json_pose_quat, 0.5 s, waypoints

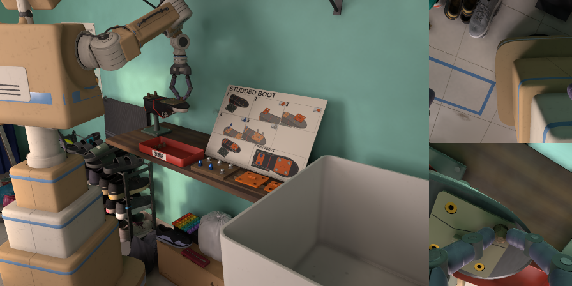R 462 -349 942, -1 0 -100, 0 -100 0, 9, tips 0 -13 146, 0 13 146. L 272 218 727, 0 0 -100, 0 -100 0, 126, tips 0 75 146, 0 -74 147. Base. Camera -911 -860 1269, 91 24 -35, 25 -97 0
{"right": {"position": [0.462, -0.349, 0.942], "rotation": [0.001, 1.000, 0.000, -0.003], "gripper": 0.009, "thumb": [0.000, -0.013, 0.146], "index": [0.000, 0.013, 0.146]}, "left": {"position": [0.272, 0.218, 0.727], "rotation": [0.000, -1.000, 0.000, 0.001], "gripper": 0.126, "thumb": [0.000, 0.075, 0.146], "index": [0.000, -0.074, 0.147]}, "base": [0.000, 0.000, 0.000]}

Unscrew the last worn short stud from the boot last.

{"right": {"position": [0.461, -0.348, 0.943], "rotation": [-0.001, 0.921, -0.390, -0.003], "gripper": 0.018, "thumb": [0.000, -0.017, 0.146], "index": [0.000, 0.017, 0.147]}}
